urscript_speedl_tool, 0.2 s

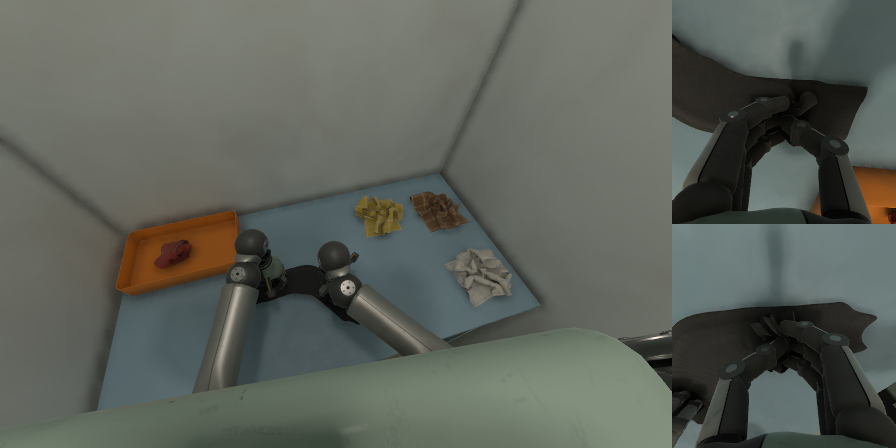R -3 739 268, 1 100 1, 79 0 -62, 1, tips 0 -6 143, 23 4 145, 0 12 147, -23 4 144. L -199 739 301, 1 100 0, -95 1 -32, 0, tips 0 5 142, 23 -3 144, 0 -12 147, -23 -3 145. Base. Head -9 54. Camera 1565, 0 81 58, 100 0 0

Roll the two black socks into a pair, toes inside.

speedl(in_tool([0.002, 0.004, 0.002, 0.00, 0.00, 0.00]), a=5) # right
rq_move(254) # right
set_thumb([0.000, -0.002, 0.005]) # right
set_index([0.000, 0.000, 0.000]) # right
set_middle([0.000, 0.000, 0.000]) # right
set_ring([0.000, 0.000, 0.000]) # right
speedl(in_tool([-0.001, 0.005, 0.001, 0.00, 0.00, 0.00]), a=5) # left
rq_move(255) # left
set_thumb([0.000, 0.000, 0.000]) # left
set_index([0.000, 0.000, 0.000]) # left
set_middle([0.000, 0.000, 0.000]) # left
set_ring([0.000, 0.000, 0.000]) # left
set_base([0.000, 0.000, 0.00])
set_head([0.00, 0.00])
